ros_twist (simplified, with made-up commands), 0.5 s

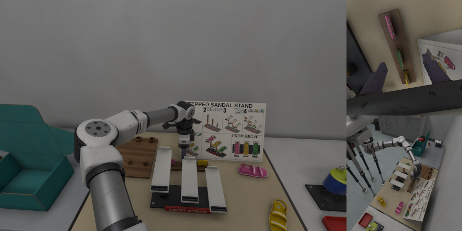R 815 -40 99, -1 -2 -100, 100 -5 -1, 69. Base. Camera 259 1 672, 83 1 -56, 2 -100 0

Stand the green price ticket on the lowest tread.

twist: {linear: {x: 0.001, y: 0.000, z: -0.007}, angular: {x: 0.00, y: 0.01, z: 0.03}}
gripper: {position: 0.069}
cmd_vel: {linear: {x: 0.000, y: 0.000}, angular: {z: 0.000}}
